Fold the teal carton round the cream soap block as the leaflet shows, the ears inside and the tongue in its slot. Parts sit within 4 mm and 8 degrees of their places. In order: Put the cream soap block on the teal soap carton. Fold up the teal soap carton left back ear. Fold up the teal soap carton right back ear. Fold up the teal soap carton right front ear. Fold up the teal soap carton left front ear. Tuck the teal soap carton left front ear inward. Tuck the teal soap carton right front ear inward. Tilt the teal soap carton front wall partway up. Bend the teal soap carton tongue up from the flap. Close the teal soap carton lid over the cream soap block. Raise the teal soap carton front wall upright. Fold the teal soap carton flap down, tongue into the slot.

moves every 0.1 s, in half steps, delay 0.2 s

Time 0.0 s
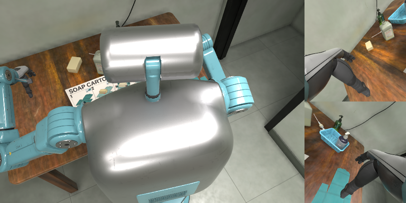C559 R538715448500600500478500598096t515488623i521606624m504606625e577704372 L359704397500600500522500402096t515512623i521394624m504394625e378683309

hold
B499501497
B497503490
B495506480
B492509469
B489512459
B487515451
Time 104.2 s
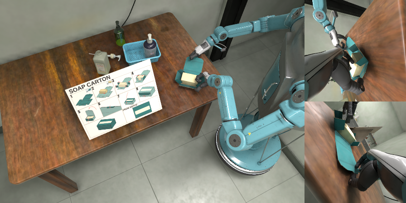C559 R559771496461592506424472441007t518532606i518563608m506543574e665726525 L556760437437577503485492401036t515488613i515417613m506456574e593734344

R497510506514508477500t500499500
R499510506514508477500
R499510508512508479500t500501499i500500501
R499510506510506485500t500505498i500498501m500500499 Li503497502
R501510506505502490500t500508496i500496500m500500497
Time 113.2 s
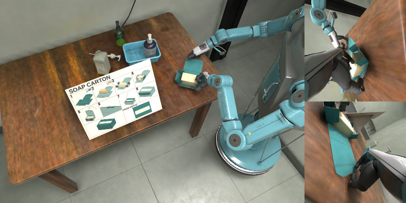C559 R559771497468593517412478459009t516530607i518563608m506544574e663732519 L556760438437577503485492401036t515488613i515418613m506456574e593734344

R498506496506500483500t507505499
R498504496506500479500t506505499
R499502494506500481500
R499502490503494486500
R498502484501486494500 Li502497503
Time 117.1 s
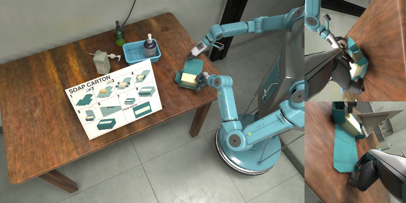C559 R559771497485596523416500446007t518531606i518563607m506544574e654726522 L556760437437577503485492401037t516488613i515417613m506456574e592734344

R497502492i500500501
R495502489498498504500 Li503493503
R495502489491496513500
R497504490488494517500t502502499
R499504492491496511500 Li503493502
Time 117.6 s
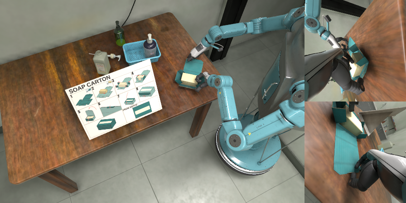C559 R559771496487596525416502447008t516530607i518563608m506544574e652727521 L556760437437577503485492401037t516488613i515416613m506456574e593734344

Rt503503498
R497506492498500502500t504503498
Rt505504498
Rt505504498
Rt505504498 Li503494502
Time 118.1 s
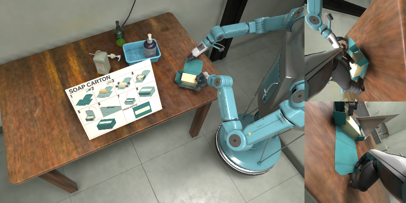C559 R559771495478596519417492445009t515529607i518563608m506544574e656727522 L556760437437577503485492401036t516488613i515417614m506456574e593734344

hold
hold
R501486508497498506500
R504470517495496510500t500500501 Li503495502
R507458531493496509500t499498502
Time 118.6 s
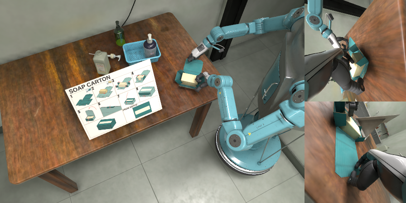C559 R558771494478596518417491444005t520533604i518563608m506544574e656727522 L556760437437577503485492401037t516488613i515417613m506456574e593734344

R510460537493498507500t498498502
R505474527t498498501
R501492510 Li503496502
hold
hold
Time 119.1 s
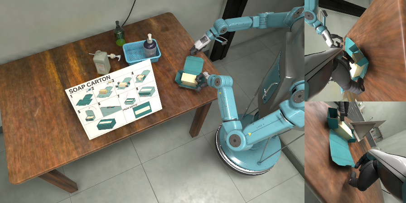C559 R560763501471595513419484443006t518532606i518563608m506544574e661722528 L556760437437577503485492401037t516488613i515417613m506456574e593734344

hold
hold
R494498501494506499500t499494501i499505499
R488492503488514499500t499490500i499511499 Li503496502
R483490504486518499500t497486501i498515500
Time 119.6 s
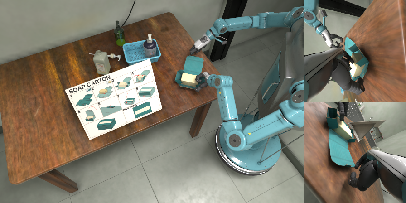C559 R560762501471595513419483444007t518531606i518563608m506544574e661722528 L556760437437577503485492401036t516488613i515417613m506456574e593734344

R483492504488518499500t497486507i498517509
R485492505486516499500t498485514i499517517
R486494503486516499500t501483515i499514515 Li503497502
R486494503486518499500t503488510i500508508
R486496503486518499500t502493504
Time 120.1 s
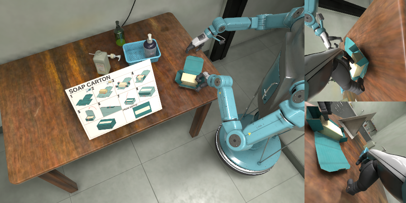C559 R556760501474596505411478459040t515511617i515588621m506544574e659724526 L556760437437577503485492401036t516488613i515417613m506456574e593734344

R488502503486518499500
R488508503488518499500t500499501
R490510503488516499500
R492512503486516499500t498500500
R491512505486518499500
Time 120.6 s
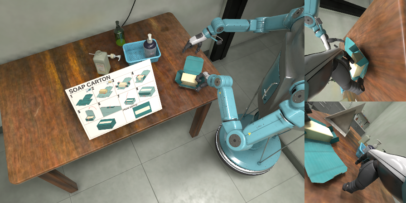C559 R553760501476597497406476477052t517501624i515593625m506544574e657727523 L556760438437577503485492401036t516488613i515417613m506456574e593734344

R493514505486518499500
R495516506486516499500 Li503497502
R496514504486516499500
R496514504488518499500
R495516506488516499500
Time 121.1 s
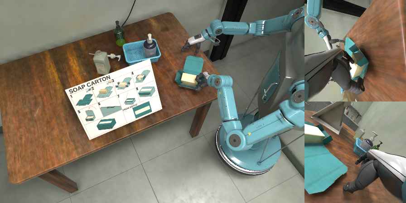C559 R552763502476596488403475496052t515501624i515593625m506544574e657730519 L556760438437577503485492401036t515488613i515417613m506456574e593734344

R496510504492510499500
hold
hold
R492502481486506501500
R488498465474512501500
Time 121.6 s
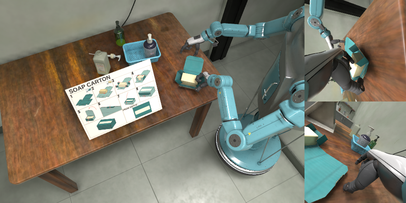C559 R551765502476596484403476507052t515501624i515593625m506544574e658732516 L556760438437577503485492401036t515488613i515418613m506456574e593734344

R488478465474512503500 Li503497502
R489458473477510504500
R489454471480510502500
R488458465482510502500
R486472458481510504500t502501501
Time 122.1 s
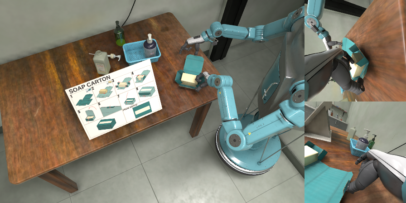C559 R549758495472590467405477520052t513501624i515593625m506544574e656735512 L556760438437577503485492401036t515488613i515418613m506456574e593734344

R486488458479510504500
R490518465480510502500
R491546473482510502500
R492562477481510504500t500500499
R494558481484510502500
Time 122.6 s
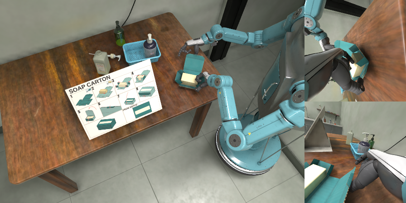C559 R546756484466583455407480532051t515502625i515593625m506544574e654739505 L556760438437577503485492401036t515488613i515418613m506456574e593734344

R496530483494506499500
R494498485504502498500t500499500
R492478483506500497500
R492472479503498494500
R489474471499494492500
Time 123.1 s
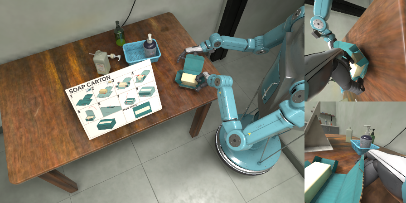C559 R544763479463579451409482539052t514501624i515592625m506544574e656743497 L556760438437577503485492401036t515488613i515418613m506456574e593734344

R484478464497490488500
R480484460496488483500t503499500
R480490460494488481500t504500501
R482498462494486481500
R485502468494488483500
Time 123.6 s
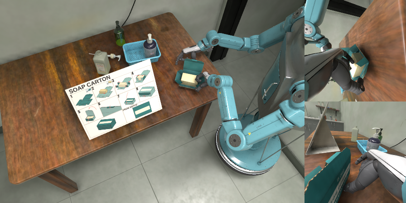C559 R541757470476582448405492532052t514501624i515592625m506544574e647740496 L556760438437577503485492401036t515488613i515418613m506456574e593734344

R490502481497492490500t502500500
hold
hold
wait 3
R490504503503492492500
R479506504508482485500e452460521
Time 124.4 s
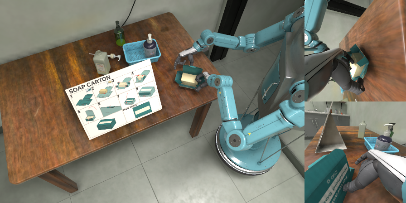C559 R540757464488582444403503524052t515501625i515592625m506544574e639737495 L556760438437577503485492401036t515488613i515418613m506456574e593734344

R477508504510476481500e443448528
R481510506510476481500e444450516 L503516494
R484510502508478481500t500501499 L525492493497492490500
R486510497508478483500 L553470490500482480500
R490512495510476483500 L579478490504478476500i501500500
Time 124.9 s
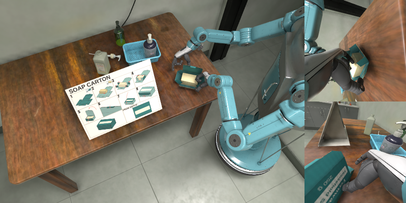C559 R536759465510586450402516507053t517501625i515592625m506544574e625725498 L557759437438578502486492401037t515488613i515416614m506456574e593735344

R490512495510476483500t500501500 L589508493506478477500i498502499
R492512495510476483500 L568552507508478477500i498503498
R497510494510478483500t499501500 L536578518508480479500i498502499
R498506496507488489500 L514558516503488486500
Rt499501501 L503522506
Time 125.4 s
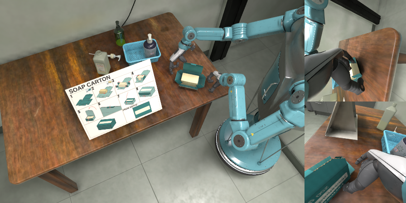C559 R535762465532586461405530490052t516501624i515592625m506544574e614715493 L575761436454589497503498400037t516488613i516416614m506456574e602741347

hold
hold
hold
Rt500501500
hold
L500498498
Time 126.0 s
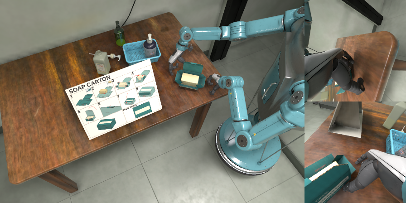C559 R535762464538586466407535486052t515501625i515592625m506544574e610710490 L577769438459591496508500400036t516488613i515417614m506456574e606743348

hold
Rt501501500
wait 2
R515498492505500494500 L487502507
R530494483507500489500 L475504511
R534486483504502484500 L469496511
R530480487500504484500 L469486509
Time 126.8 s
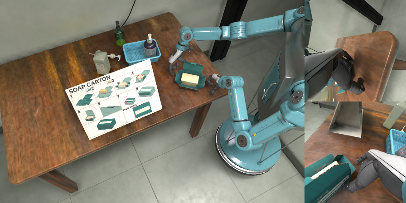C559 R536762464539586467408537486051t515502624i515592625m506544574e611711491 L576768439459591496508500400036t516488613i515417614m506456574e606742348

R523478490500502482500 L473484507
R517480494498502482500t501500500 L477486506
R511484495498502482500t500499500 L483490504
R507490495498504484500 L487496505
R505496494501514492500i500499500
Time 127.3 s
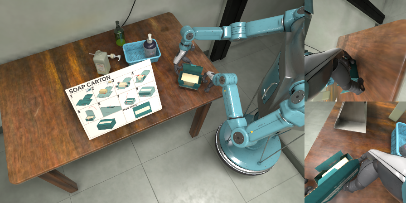C559 R544757461551580467414550489051t515502624i515593625m506544574e611711491 L569766441459591496508500400036t516488613i515417614m506456574e601740351

R505500492502522498500
R505502492504526502500
R503500492504528502500
R503500492504528502500
R503502492506526505500
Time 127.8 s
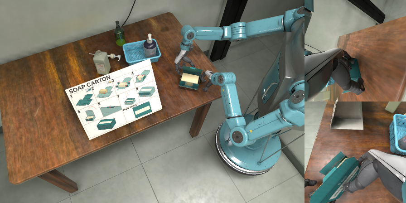C559 R545756459550577460417555501052t515501624i515592625m506544574e612713491 L567765441459591496508500400036t516488613i515418614m506456574e600740352

R505504492507524511500
R505506490508522515500
R507506491508520517500
R505506490508518517500
R507508491512514521500
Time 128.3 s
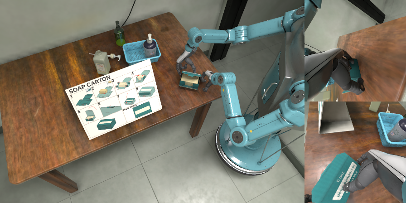C559 R545757457534582454416548524052t515501624i515592625m506544574e618721493 L567765441459591496508500400036t516488613i515418614m506456574e600740352

R507510491515510526500t501500500
R509512491515508526500e533524510
R507510493512506521500
R504506496507502513500
L500500500
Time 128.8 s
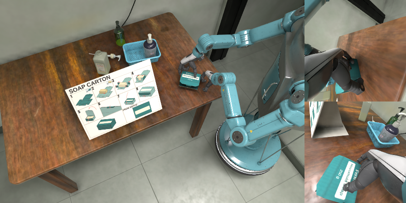C559 R546759455510592461412526539052t515501624i515592625m506544574e627728495 L567765441459591496508500400036t516488613i515418614m506457574e600740352

R500506500
hold
L502498498502498498500
R498506498 L514496485513492495500
R496504496 L525492470525484491500
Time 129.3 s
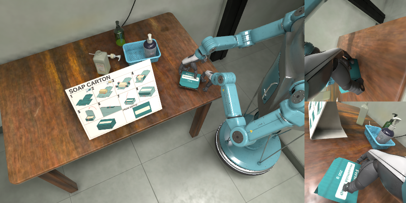C559 R546759454504593463411520541052t516500624i515592625m506544574e629729496 L567765441459591497508500400036t516488613i515418614m506456574e600740351

R497504494t500502500 L520488460529480489500
L509484457529480489500
Rt501503500 L499484456529480489500
R500504500 L492486457529480489500
Rt501504501 L484490460529480489500
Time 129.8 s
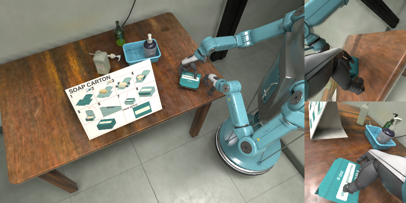C559 R546759454504593463411520541054t514499624i515592625m506544574e628729495 L572762434466593510522519404036t516488613i515418614m506456574e610742340

Rt501504501 L477492465529480489500
Rt501505501 L471496471529480489500
L464498474529480489500
L460502482529480489500
Rt501505501 L457502489529480489500
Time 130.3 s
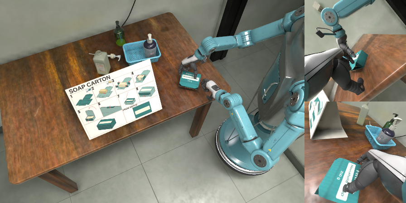C559 R546759454504593463411520541053t515500624i515592625m506544574e628729495 L567759425472591531542540419036t516488613i515418614m506456574e620741326

Rt501506501 L456504497530478487500
L453504503529478489500
L455506511529480489500
L454506517529480489500
Rt502506500 L454504521529480489500
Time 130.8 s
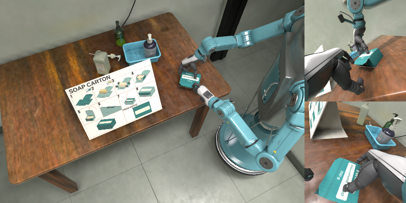C559 R546759454504593463411520541053t515500625i515592625m506544574e628729495 L555760424473581551562555445036t516488613i515418614m506456574e626744329

L458504520527480489500
Rt502507500 L475502511517488494500
L491500505506496499500
hold
hold
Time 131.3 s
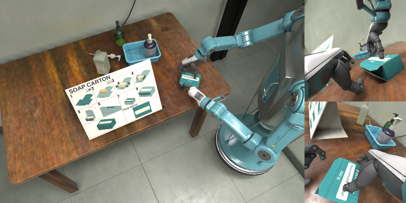C559 R546759454504593463411520541052t516501624i515592625m506544574e628729495 L545760428471571564573559467036t516488613i515418614m506456574e627747338

Rt500506500
Rt500506501 Le487496487
Le473490473
Rt499505501 Le465484468
Le465482468
